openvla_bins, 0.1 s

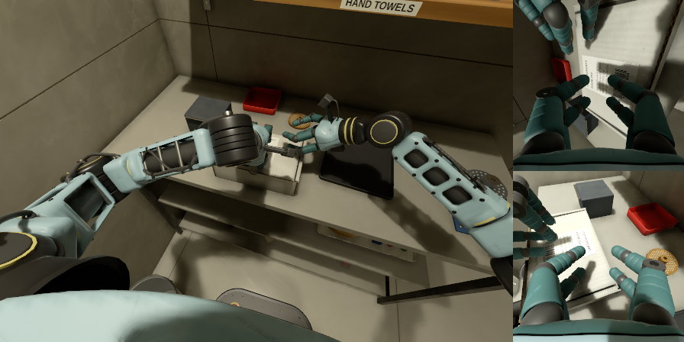R 102 -98 559, -70 -8 71, 56 -67 48, 34, tips 19 -25 131, 19 25 131, -19 24 131, -19 -28 132. L 7 -63 526, 19 -8 98, -21 97 12, 23, tips 19 20 131, 19 -20 131, -19 -20 131, -19 20 131. Base. Head 16 54. Camera 504, 0 -59 -81

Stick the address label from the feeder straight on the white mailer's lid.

127 134 127 128 128 128 77 128 128 128 128 128 128 128 128 128 128 128 128 132 117 138 126 128 128 53 128 128 128 128 128 128 128 128 128 128 128 128 128 128 128 128 128
